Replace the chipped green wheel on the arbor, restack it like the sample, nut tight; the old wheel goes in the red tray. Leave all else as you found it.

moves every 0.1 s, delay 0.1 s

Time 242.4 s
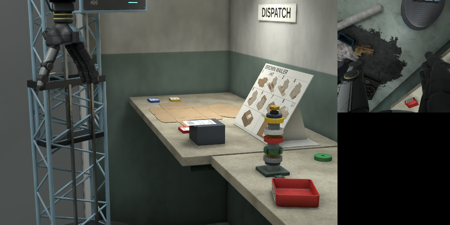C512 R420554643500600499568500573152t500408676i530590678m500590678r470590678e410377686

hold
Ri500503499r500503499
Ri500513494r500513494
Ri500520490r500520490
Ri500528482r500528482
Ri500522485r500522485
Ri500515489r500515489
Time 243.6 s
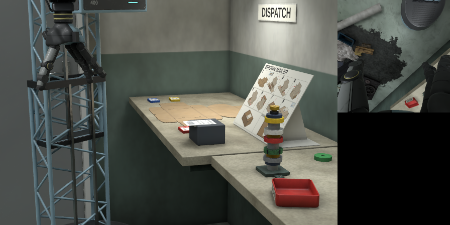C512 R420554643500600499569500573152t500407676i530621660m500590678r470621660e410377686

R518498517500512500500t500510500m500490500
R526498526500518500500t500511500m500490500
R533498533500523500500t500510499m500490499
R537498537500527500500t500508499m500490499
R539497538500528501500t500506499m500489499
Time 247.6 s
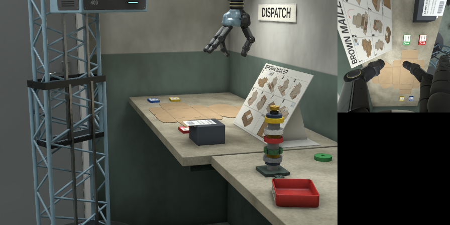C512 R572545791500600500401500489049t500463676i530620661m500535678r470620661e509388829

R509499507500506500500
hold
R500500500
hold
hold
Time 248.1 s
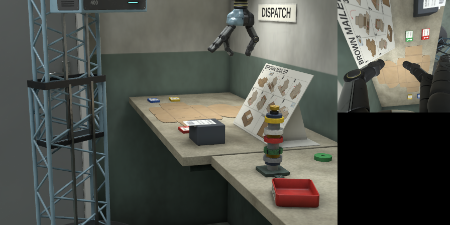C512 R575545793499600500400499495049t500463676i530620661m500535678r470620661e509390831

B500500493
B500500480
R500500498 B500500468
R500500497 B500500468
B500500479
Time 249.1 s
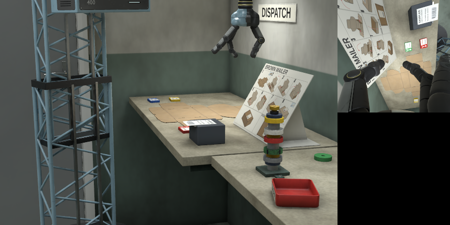C512 R579545760500600499400500510049t500463676i530620661m500535678r470620661e520389808

R500501496 B554497445
B560497439
B564496435
B566496433
B565496434
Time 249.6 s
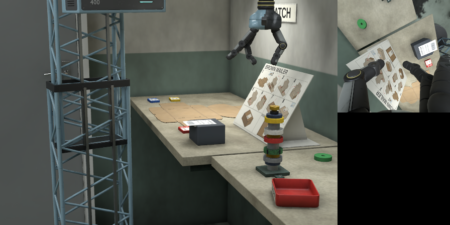C512 R585545701499600500405500530049t500463676i530620661m500535678r470620661e536390767

B562496438
B557497443
B549498451
R499499502 B540498460
B529499470
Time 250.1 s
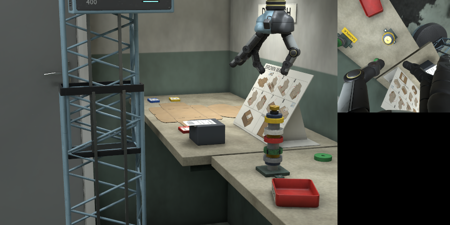C512 R580545640500600501413499549049t500463676i530620661m500535678r470620661e545390713

B517499483
R501499504
hold
R500499502
hold
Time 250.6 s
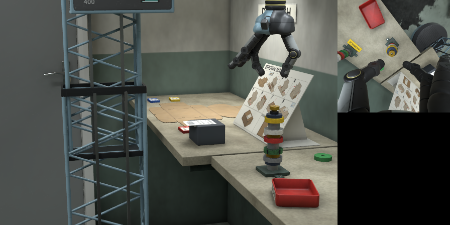C512 R577545630500600500415500553049t500463676i530620661m500535678r470620661e546390699

hold
hold
hold
hold
hold
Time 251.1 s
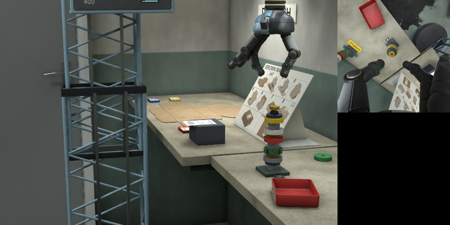C512 R577545629500600500415500553049t500463676i530620661m500535678r470620661e546390698

B500500500
hold
hold
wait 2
R503507501
R506515502500499500500
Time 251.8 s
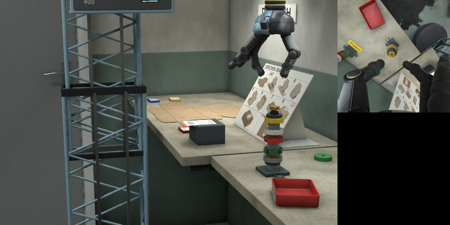C512 R577545629500600500415500553049t500463676i530620661m500535678r470620661e546390699

R508525502
R507531502
R503535502
R500535501
R499531500
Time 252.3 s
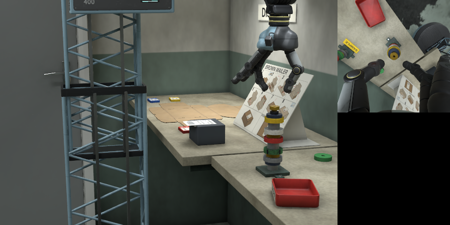C512 R580561630499600500415499553049t500463676i530620661m500535678r470620661e552402694

R500525499500499499500
R500518501
R499512500
R499506500
hold
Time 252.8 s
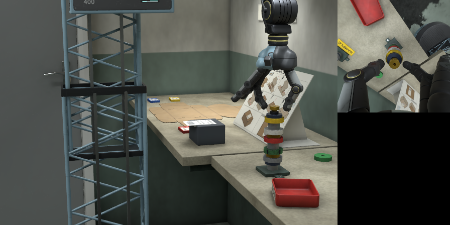C512 R580571630500600500415500552049t500463676i530620661m500535678r470620661e554407690

hold
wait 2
Rt500503500m500496500
R499500501t500507500m500493500
Rt500510500m500490500
Rt500512500m500489500
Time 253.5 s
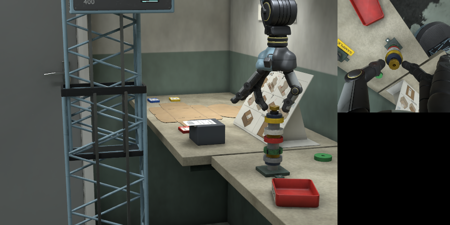C512 R580572630500600500414500552038t500468676i530620661m500529678r470620661e554408690

Rt500502500m500498500
Rt500508498i500503497m500488496r500503497
Rt500515494i500499500m500474489r500499500
R500500500500499500500t500525489i500497503m500461480r500497503
R500499499500490500500t500525489i500495504m500461480r500495504
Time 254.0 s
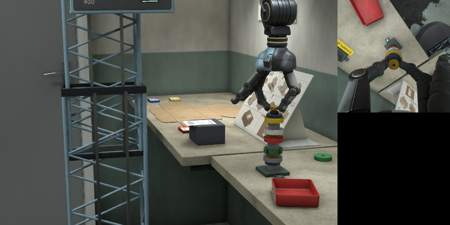C512 R580572630500600500414500552023t500475675i530617664m500522677r470617664e554408690

R500499499500478500500t500525489i500495504m500460480r500495504
R500499499500464500500i500494504r500494504
R500499500500454499500
R500499500500449499500i500497502r500497502
R500499500501447500500
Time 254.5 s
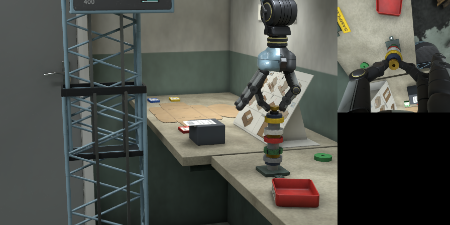C512 R580572630500600500401500486022t500476674i530606672m500521677r470606672e550403681

R500499500501447500500
R500499500501448499500
R500499500501448499500
R500499500501447500500
R500499500501447500500
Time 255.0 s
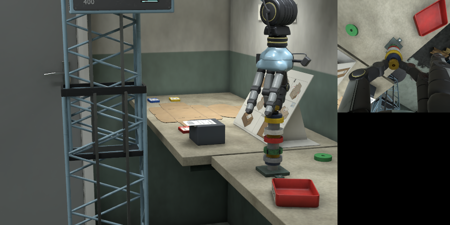C512 R580572630500600500448500414022t500476674i530606672m500521677r470606672e545400670

R500499500501448499500
R500499500501448499500
R500499500501448500500
R500499500501448500500
R500499500501448500500
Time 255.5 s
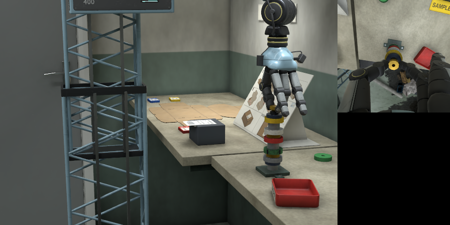C512 R580572630500600500552500414022t500476674i530606672m500521677r470606672e537399657

R500499499501448500500
R500499499501448500500
R500499499501448500500
R499499499501448500500
R499499499501448500500
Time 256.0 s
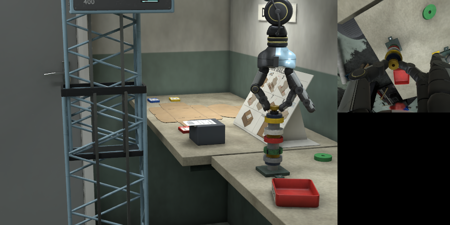C512 R580572630500600500599500486022t500476675i530606672m500521677r470606672e531399647

R500499499501448500500
R500499499500448500500
R500499499500448500500
R500499499500448500500
R500499499501448501500
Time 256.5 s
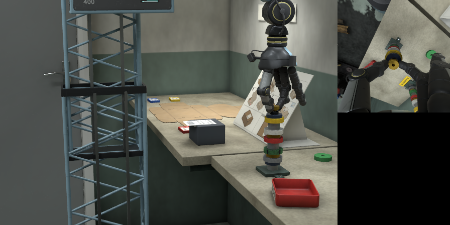C512 R580572631500600500559500581022t500476675i530606672m500521677r470606672e521403633

R500499499500449501500
R500499499500450500500
R500499499500451500500
R500499498501452500500
R500499498501453500500
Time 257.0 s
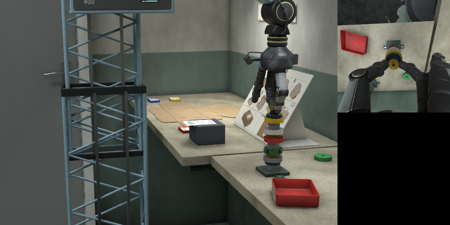C512 R580572631500600500470500595022t500476675i530606672m500522677r470606672e513409621

R501499499500454500500
R501499499500455500500
R501499499500456500500
R500500499500459499500e485513484
R500499499500473499500
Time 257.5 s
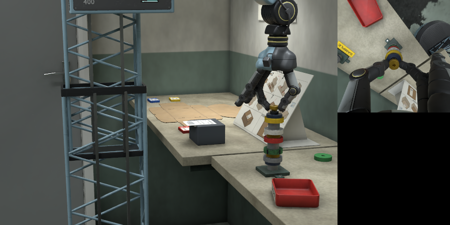C512 R580572631500600500409500542022t500477674i530606672m500522678r470606672e505416613

hold
R501500499500499500500
hold
hold
R500499500t500519492i500502499m500466484r500501499
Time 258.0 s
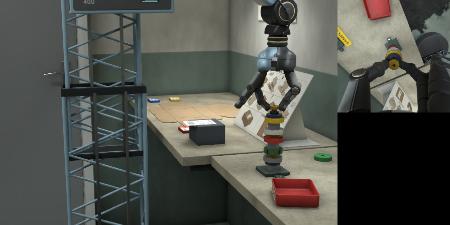C512 R580572630500600500405500532022t500477674i530606672m500522678r470606672e504417612

R500499500500502500500t500508498i500501500m500486496r500501500
R500499500500503500500t500499500m500500501
R500499500500505500500m500501500r500502499
R500500500500513500500e502498502
R500501501500523500500t500499500m500499499r500499501
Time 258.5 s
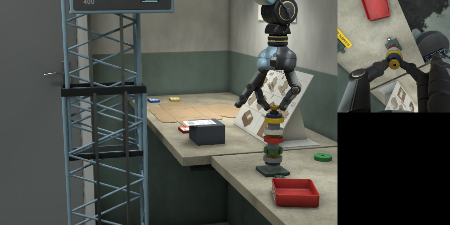C512 R580571630500600500409500541027t500475675i530606672m500525679r470607671e505416612

R499500501500533500500t500497500m500500499r500499500
R499500501499540500500t500493500i500506496m500504499r500505497
R499500500499544500500t500492500i500512491m500505499r500507495
R499500500500545500500t500495501i500509493r500516488
R499500499500546500500i500512490m500502500r500512491e511491513
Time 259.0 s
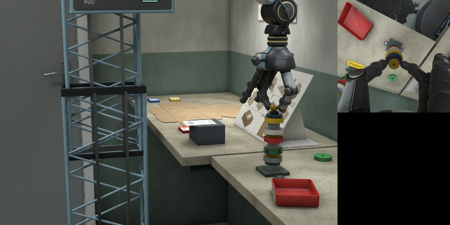C512 R580572630500600500452500588037t500469675i530611668m500529678r470608671e509412618

R499500500500547500500i500511491
R500499500500547500500r500507495
R500499501499548500500
R500500501499549501500i500508493r500505496
R500500500500551500500i500505496r500506494
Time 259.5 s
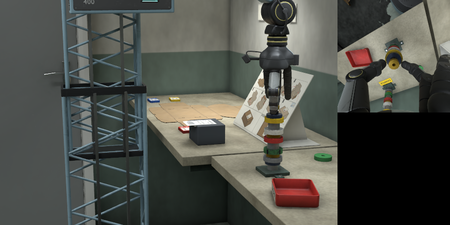C512 R580572630500600500538500592040t500468676i530619662m500530678r470618663e516406627

R499500500500552500500i500505496r500506494
R499500500500552500500
R500499500500552500500
R499499500500552501500r500505496
R499500500499551501500i500502498
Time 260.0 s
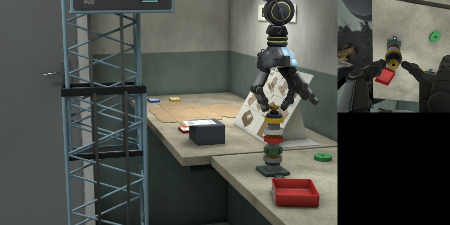C512 R580572630500600500599500510040t500468676i530623659m500530678r470620661e526400640

R499500500499551500500
R500499501499552500500r500504496
R500499500500552500500
R500500500500552500500
R499500500499552500500r500504496
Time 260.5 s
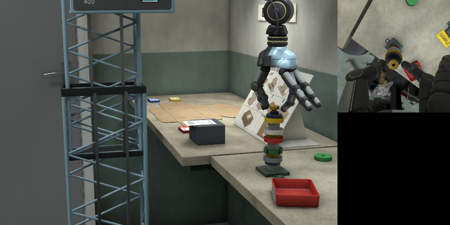C512 R580572630500600500564500423040t500468676i530623659m500530678r470622660e534399652

R500500501499551500500
R500500501500551500500
R499500500500552500500
R499500499499552501500
R500500501499552501500
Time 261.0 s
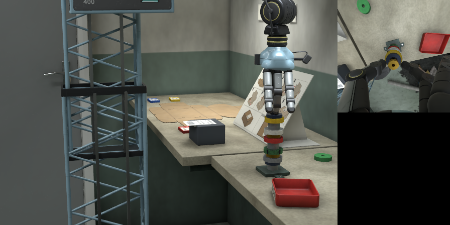C512 R580572630500600500472500404040t500468676i530623659m500530678r470622659e541399664

R501500501499552500500
R500500500499551500500r500504496
R499500499500551500500
R499499500500552500500r500503497
R500500500499552500500
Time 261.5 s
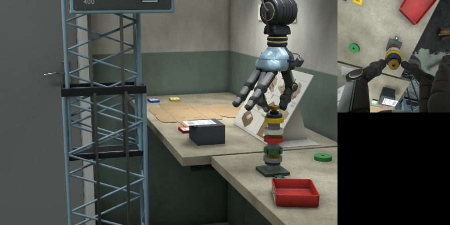C512 R580572630500600500408500461040t500468676i530623659m500530678r470622659e546401674

R500500501499551501500
R500500500499550501500r500503497
R500500499499548500500
R499500500500531500500
R499500500500511500500
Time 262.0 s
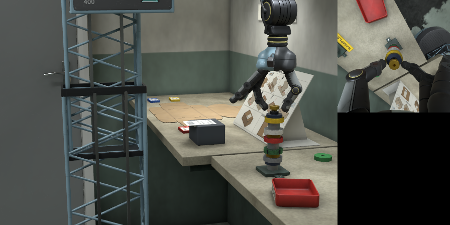C512 R580572630500600500414500551040t500468676i530623659m500530678r470621661e553406688

Rr500503497
hold
R500499500t500501500i500502498r500504496
R500499500500500500500t500505500m500496500
Rt500508500m500493500
Rt500510500m500490500
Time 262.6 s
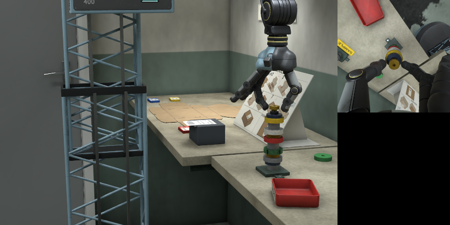C512 R580572630500600500415500552038t500469676i530622659m500530678r470620661e553406688

Rt500505500m500496500
Rt500501500m500501500
Rt500503499i500502498m500494498r500504496
Rt500508497i500498502m500486495r500500499
R499500500500499500500t500512495i500494505m500480493r500496503
R500500500500490500500i500492506r500494504
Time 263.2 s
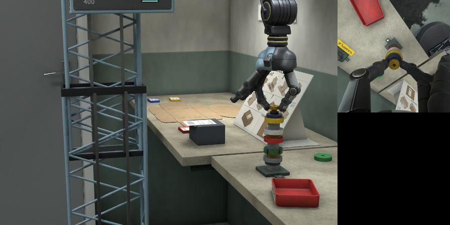C512 R580572630500600500415500552026t500475676i530621660m500524678r470618663e553406688

R500499500500479500500t500512496i500492506r500495503
R499499500500465500500i500494504r500497502
R499499500500454500500i500498501
R499499500501448500500r500502498
R499499500501447500500
